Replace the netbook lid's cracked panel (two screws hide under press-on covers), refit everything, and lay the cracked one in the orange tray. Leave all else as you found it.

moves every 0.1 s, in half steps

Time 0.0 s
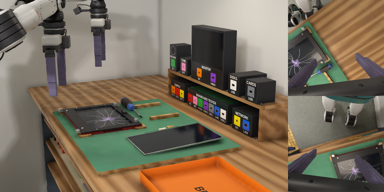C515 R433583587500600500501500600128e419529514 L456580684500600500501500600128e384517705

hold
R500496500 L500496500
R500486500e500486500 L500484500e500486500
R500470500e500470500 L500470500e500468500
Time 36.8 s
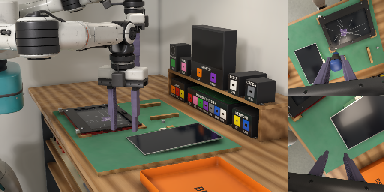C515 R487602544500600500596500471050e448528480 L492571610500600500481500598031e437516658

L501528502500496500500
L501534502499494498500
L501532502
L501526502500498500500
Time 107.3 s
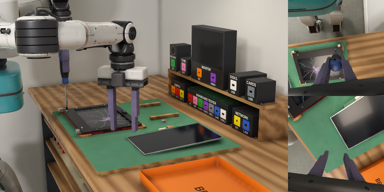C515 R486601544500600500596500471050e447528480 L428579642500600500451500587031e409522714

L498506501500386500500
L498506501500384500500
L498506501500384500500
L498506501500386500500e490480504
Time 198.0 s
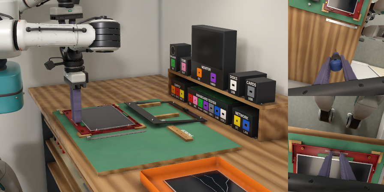C515 R441618618500600500461500592023e474537552 L421570703500600500431500428031e357529731

R500504500
R500504500
hold
hold
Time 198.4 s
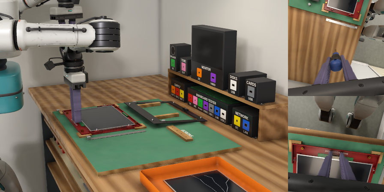C515 R441618618500600500462500592023e474537552 L421570703500600500431500428031e357529731

R500498500
R500490500
R501484502
R500482500
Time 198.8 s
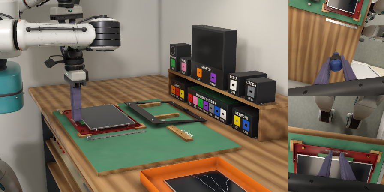C515 R441616618500600500462500592023e474536552 L421570703500600500431500428031e357529731

R500480500
R500480500
R500486500
hold
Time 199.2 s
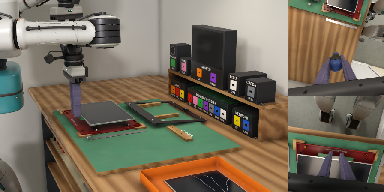C515 R441613618500600500462500592023e474534552 L421570703500600500431500428031e357529731

hold
hold
R501508502
R501516502500500500500
R500518500
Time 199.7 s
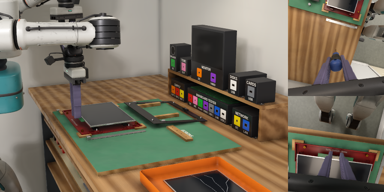C515 R441615618499600499462500592023e474535552 L421570703500600500431500428031e357529731

R500516500499500498500
R500512500
R500508500
R500506500
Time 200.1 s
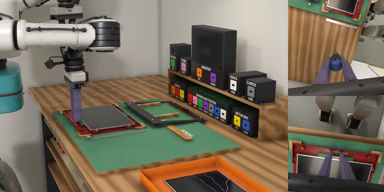C515 R441618618500600500462500592023e474537552 L421570703500600500430500428031e357529731

hold
hold
R500492500
R500482500
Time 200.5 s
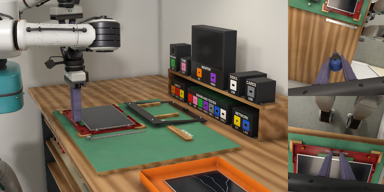C515 R441617618499600499462501592023e474537552 L421570703500600500431500428031e357529731

R500476500
R500478500
R500486500
R500494500
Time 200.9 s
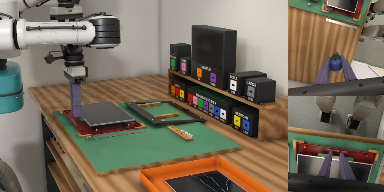C515 R441613618500600499462501592023e474534552 L421570703500600500431500428031e357529731

hold
hold
R500506500
R502514499
R500516500
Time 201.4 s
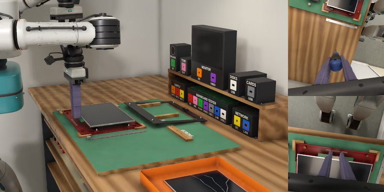C515 R441615618500600499462501592023e474535552 L421570703500600500431500428031e357529731

R500514500
R501512502
R501510502
hold
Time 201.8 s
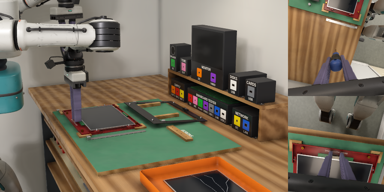C515 R441618618500600499461501592023e474537552 L421570703500600500431500428031e357529731

hold
R500500500499500498500
hold
R500500500500500500513
hold
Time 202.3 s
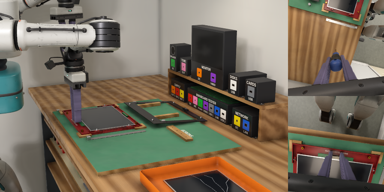C515 R441618618500600499462501592023e474537553 L421570703500600500431500428031e357529731

hold
hold
hold
hold
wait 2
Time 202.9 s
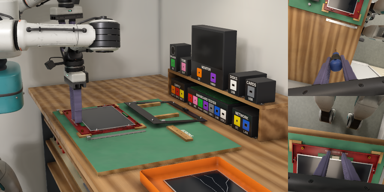C515 R441618618500600499462501592036e474537553 L421570703500600500431500428031e357529731

R500488500
R498474501500502500494
R491468514498518504500
R478470530498536510500
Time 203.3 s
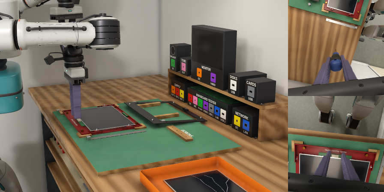C515 R440613619499600498467501594030e474535554 L421570703500600500431500428031e357529731

R467482547498554513500
R459492560499566517500
R456496565502572517500
R457498564505572517500
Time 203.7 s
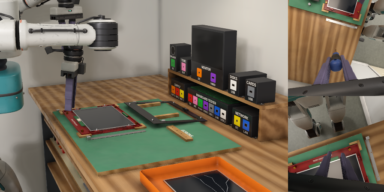C515 R431611631487599501514501599030e472538563 L421570703500600500431500428031e357529731

R457498567506572516500
R459496568509572516500
R461496568512572514500
R461496568513574512500
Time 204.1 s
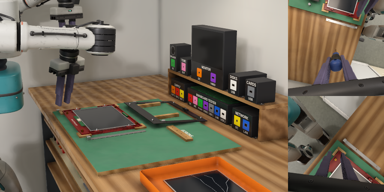C515 R423610647480596517564500577030e469542568 L421570703500600500430500428031e357529731

R461496568515574511500
R469496565515568511500
R480496538511542506500e490500519
R494498511
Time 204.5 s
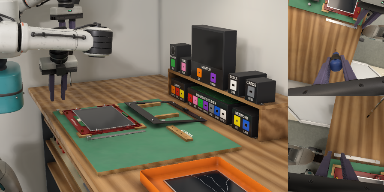C515 R416609659485593534592500540030e467543573 L421570703500600500431500428031e357529731

hold
hold
R500522500
R500544500
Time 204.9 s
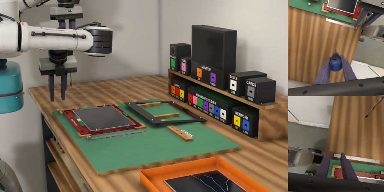C515 R416611659486593535592500539030e467544573 L421570703500600500431500428031e357529731

R500546500
R500536500500502500500
R500530500
R500522500500500500500
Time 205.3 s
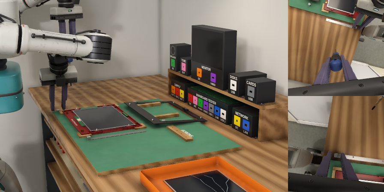C515 R416620659486593535592500538030e466549573 L421570703500600500431500428031e357529731

hold
R500502500
R500500500500500500470
hold
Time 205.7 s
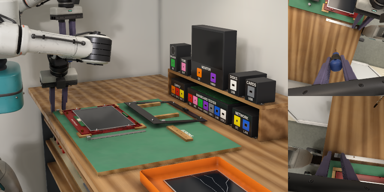C515 R416621659486593535592500539030e466549573 L421570703500600500431500428031e357529731

hold
hold
hold
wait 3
R500488500
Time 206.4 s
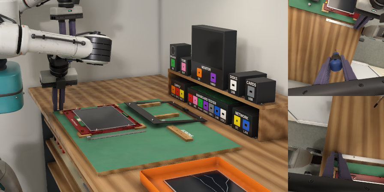C515 R416621659486593535592500539011e466549573 L421570703500600500431500428031e357529731

R503474497
R508462482
R514458464
R522464441
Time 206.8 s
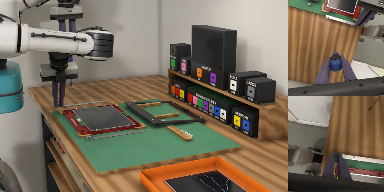C515 R417614655486593535592500539011e468545569 L421570703500600500431500428031e357529731

R528476425
R518488450
hold
R500500500
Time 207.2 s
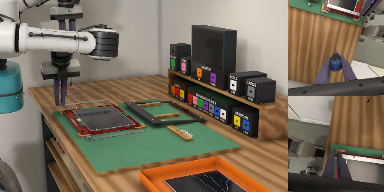C515 R421610645485593535592500539011e472543559 L421570703500600500431500428031e357529731

hold
R500502500
R500510500
R500520500499498498500
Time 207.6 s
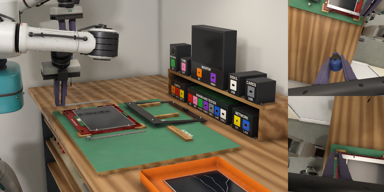C515 R421611645485593535592500539011e472544559 L421570703500600500431500428031e357529731

R500520500
R500516500
R500514500
R500512500
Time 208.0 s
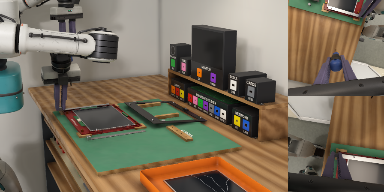C515 R421615645486593534592500539011e472546559 L421570703500600500431500428031e357529731

hold
hold
hold
R500500500500500500515
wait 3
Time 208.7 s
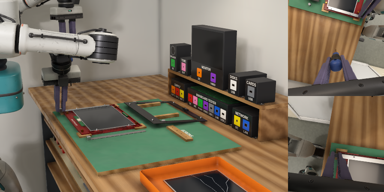C515 R421616645486593534592500539019e472546559 L421570703500600500431500428031e357529731

hold
hold
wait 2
R500488500
R502474496500500500504
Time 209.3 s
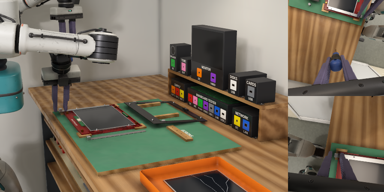C515 R421615645486593534592500539026e472545559 L421570703500600500431500428031e357529731

R511468477499500498500
R524470455495500497500
R537482430489500496500
R546494412486500496500e513472430
